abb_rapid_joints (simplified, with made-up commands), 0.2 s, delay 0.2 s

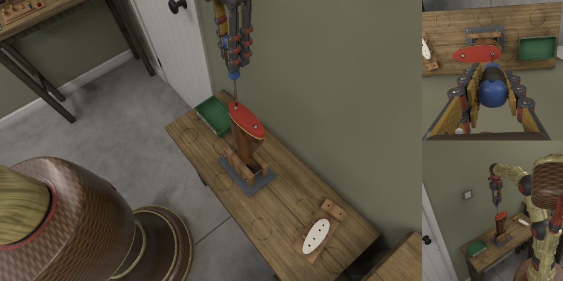R joints 28 14 13 82 0 70 169, 565 -285 501, 1 0 -100, 29 96 0, 30. Torso joints 260. Base. Camera 267 -521 813, 32 40 -86, 62 -78 -13
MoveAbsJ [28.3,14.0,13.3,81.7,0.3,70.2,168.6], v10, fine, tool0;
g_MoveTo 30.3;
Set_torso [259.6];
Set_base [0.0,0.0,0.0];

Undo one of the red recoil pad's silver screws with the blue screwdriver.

MoveAbsJ [28.2,13.6,13.7,82.4,0.3,69.7,168.6], v20, fine, tool0;
g_MoveTo 0.0;
Set_base [0.0,-0.1,0.0];
